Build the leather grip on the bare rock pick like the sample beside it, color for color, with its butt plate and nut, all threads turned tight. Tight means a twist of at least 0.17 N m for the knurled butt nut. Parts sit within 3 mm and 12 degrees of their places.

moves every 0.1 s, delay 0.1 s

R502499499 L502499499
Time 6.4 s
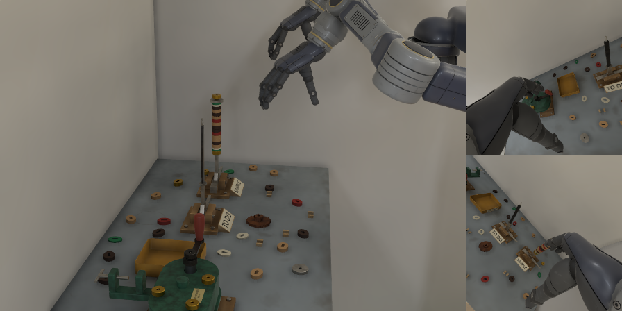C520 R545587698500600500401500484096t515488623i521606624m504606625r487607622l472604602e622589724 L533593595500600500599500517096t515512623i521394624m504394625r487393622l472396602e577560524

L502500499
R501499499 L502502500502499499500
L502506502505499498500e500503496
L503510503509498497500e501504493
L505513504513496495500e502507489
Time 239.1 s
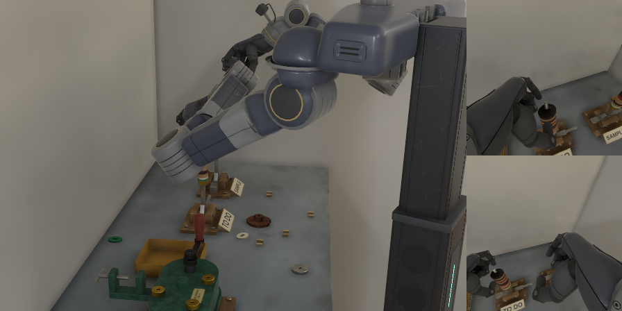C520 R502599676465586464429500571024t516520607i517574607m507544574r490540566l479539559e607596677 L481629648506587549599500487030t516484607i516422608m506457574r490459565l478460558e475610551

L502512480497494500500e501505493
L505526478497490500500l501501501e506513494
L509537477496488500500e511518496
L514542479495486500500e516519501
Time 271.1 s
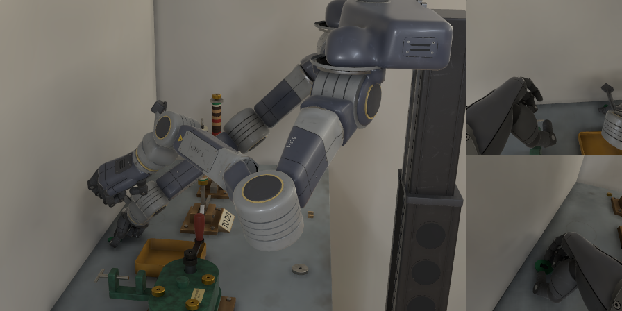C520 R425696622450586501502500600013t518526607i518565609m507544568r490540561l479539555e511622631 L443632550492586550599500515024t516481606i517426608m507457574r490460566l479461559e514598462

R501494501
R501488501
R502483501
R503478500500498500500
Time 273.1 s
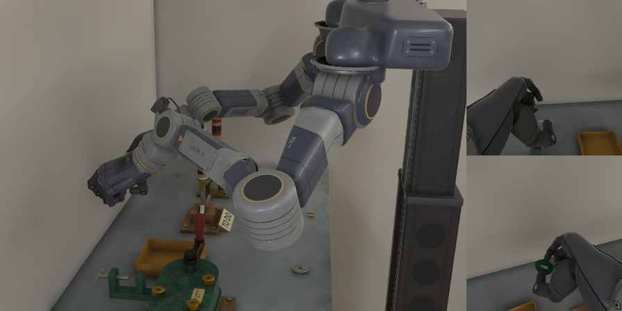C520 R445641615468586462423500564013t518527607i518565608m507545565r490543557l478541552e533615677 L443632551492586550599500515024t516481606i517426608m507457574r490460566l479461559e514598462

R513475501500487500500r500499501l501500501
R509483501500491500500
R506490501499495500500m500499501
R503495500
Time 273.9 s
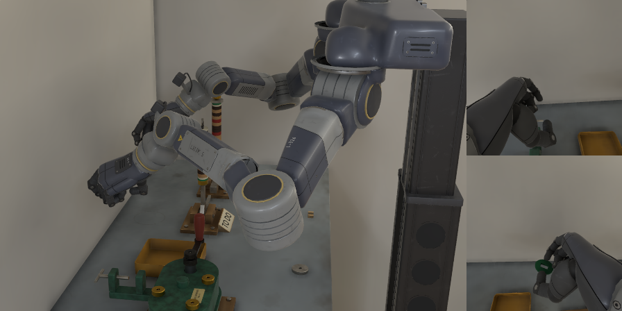C520 R450631616475586456412500548013t518527607i518565608m507544566r490542559l478541554e536610682 L443632551492586550599500515024t516481606i517426608m507457574r490460566l479461559e514598462

hold
hold
hold
R501500500
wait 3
B500496500
B500485500
R502500501 B500470500
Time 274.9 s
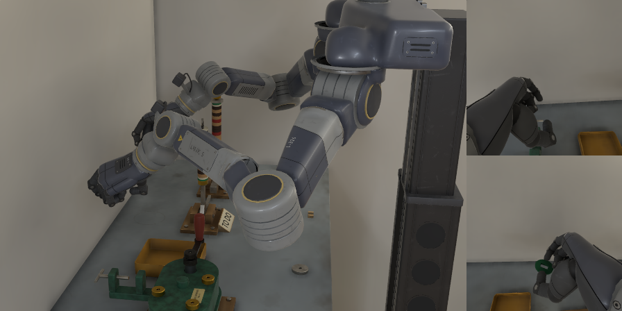C520 R450631616475587456412500548013t518527607i518565608m507544566r490542559l478541554e537610685 L443632551492586550599500515024t516481606i517426608m507457574r490460566l479461559e515598464

B501457499
B501449499
B500447499
B500451499
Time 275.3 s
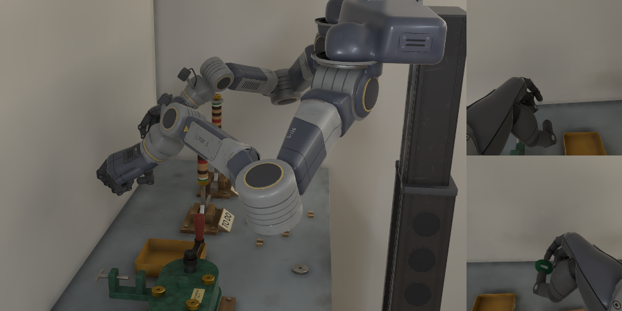C520 R453632637475586456413500548013t518527607i518565608m507544566r490542559l478541554e540610706 L446632572492586550599500515024t516481606i517426608m507457574r490460566l479461559e517598485

B500461499
B500475500
B500490500
hold
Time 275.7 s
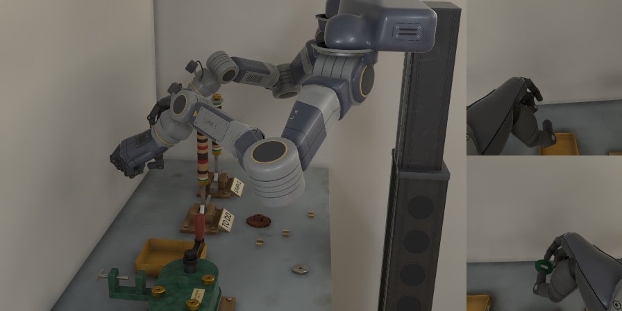C520 R455632653475586456413500548013t518527607i518565608m507544566r490542559l478541554e541610718 L448632588492587550599500515024t516481606i517426608m507457574r490460566l479461559e519598497

hold
hold
hold
hold
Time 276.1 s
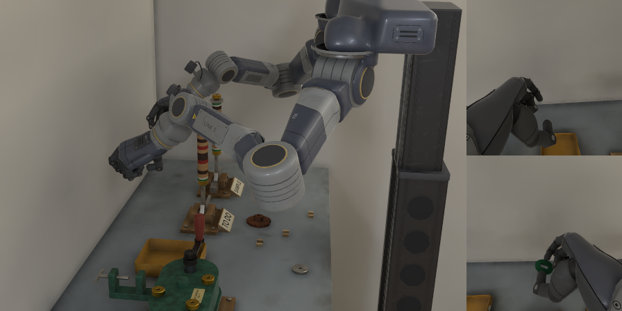C520 R455632650475587456413499549013t518527607i518565608m507544566r490542559l478541554e541610717 L447632585493586550599500515024t516481606i517426608m507457574r490460566l479461559e519598497

hold
hold
hold
R501494500500499500500
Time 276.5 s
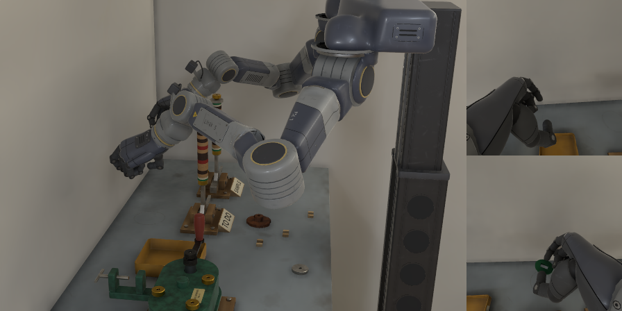C520 R455632651475586456413500549013t518527607i518565608m507544566r490542559l478541554e542610718 L448632587493586550599500515024t516481606i517426608m507457574r490460566l479461559e519598497

R502489502500498500500
R504482505500495500500
R508476506500492500500
R517474508500489500500e512484515
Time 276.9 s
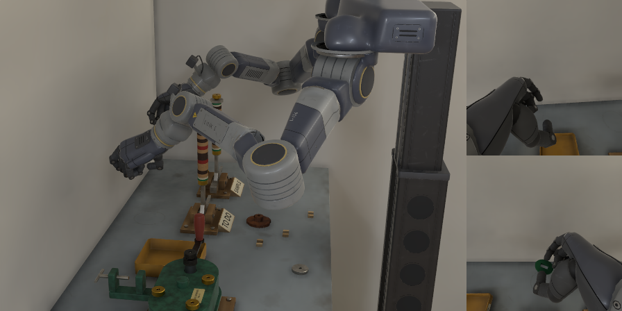C520 R456626652478586455410500544013t518527607i518565608m507544566r490542559l478541554e542606721 L448632586493586550599500515024t516481606i517426608m507457574r490460566l479461559e519598497

R527477508500487500500e522486517
R537484508500485500500e533492515
R543491507500484500500e540498512
R541496505500486500500i501494497r499500499e538501508
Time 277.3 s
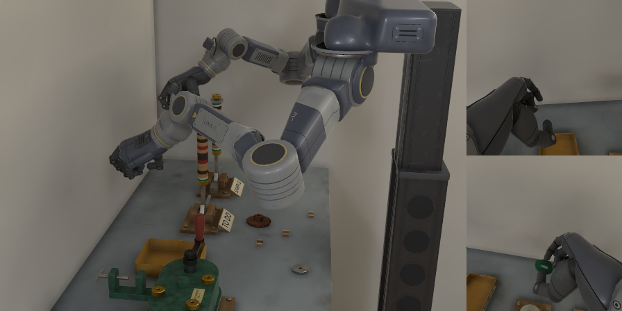C520 R469617656487587452403500524013t518527607i518565608m507544566r490542559l478541554e556603727 L448632586493586550599500515024t516481606i517426608m507457574r490460566l479461559e519598497

R534498502500488500500t500503499i501493497m500501499l500500499e531502504
R524499501500492499500i501494497m500501498r500501498l500500498e521501502
R515500500500495499500t500502499e512501501
R507500499i500495498m499500500l501500500e505501500
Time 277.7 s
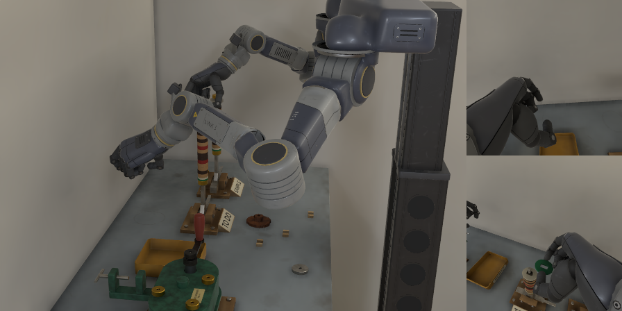C520 R482617657495587451400500510013t518526607i518565608m507545565r490542558l478541552e567603728 L448632586493586550599500515024t516481606i517426608m507457574r490460566l479461559e519598497

Rt499502498m500500501r500500501e501500501
Ri501495498m500499502
Rr500499501l500500501
hold
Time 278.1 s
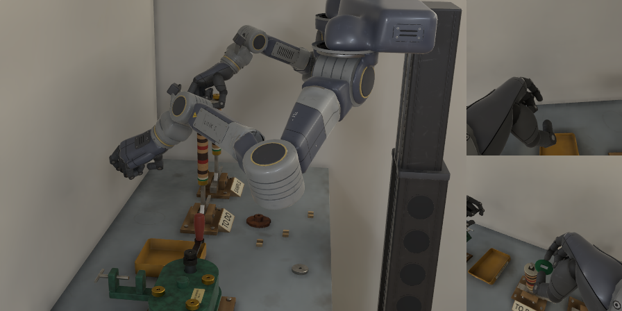C520 R483617657496587450400500508013t518526607i517565608m506544566r490542558l479541553e567603728 L448632586493586550599500515024t516481606i517426608m507457574r490460566l479461559e519598497

R501500498
R500500495
R498500491500499500500
R497500487500498500500
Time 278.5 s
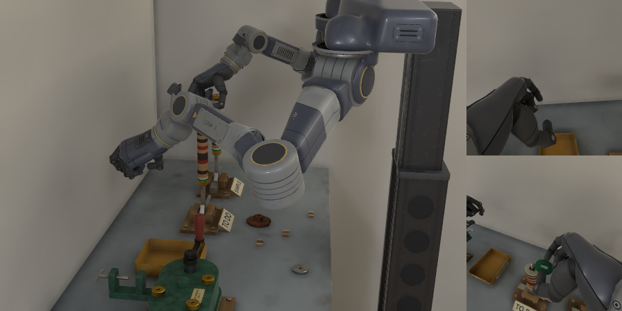C520 R483617655496587450400500508013t518526607i518565608m506544566r490542559l478541553e565603728 L448632586493586550599500515024t516481606i517426608m507457574r490460566l479461559e519598497

R497501487
R498503489500499500500
R499506492
R500509496
